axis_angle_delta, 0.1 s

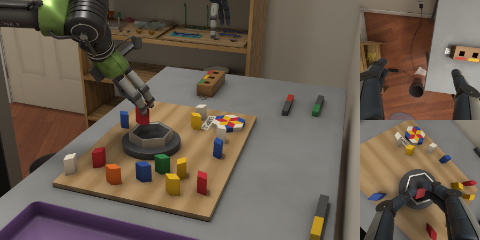R 431 -8 108, 50 24 -83, 74 -62 27, 11, tips 0 -14 145, 12 12 146, -12 15 147. L 433 584 147, 7 7 -99, 2 -100 -7, 126, tips 0 75 145, 12 -74 147, -12 -74 147. Camera 816 -798 491, -32 84 -43, 94 35 0

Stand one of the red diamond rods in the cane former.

right position: 0.1 0.0 -1.8; rotation: -0.67 -0.52 0.53 0.1; gripper: 0.7; thumb: 0.0 0.2 -0.1; index: 0.0 0.1 0.0; middle: 0.0 -0.3 -0.1
left position: 0.0 0.0 0.0; rotation: 0.72 -0.70 0.00 0.1
